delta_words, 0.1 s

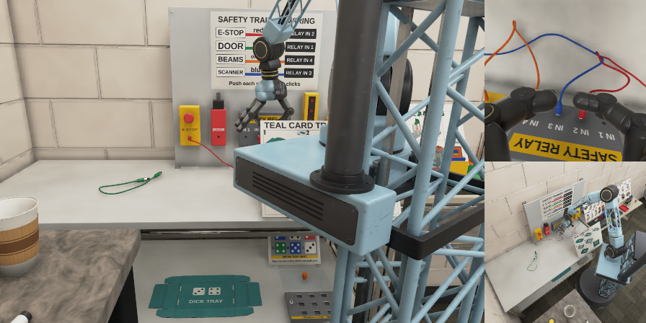R 115 266 1277, 9 99 11, -99 11 -12, 17, tips 0 -21 158, 30 125 157, 0 19 160, -30 125 157. Camera 474, 0 30 95, 100 -1 0

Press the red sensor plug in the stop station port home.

R left 54 down 4 tipright 3 open 1t500500500i500500501m500500500r500500500
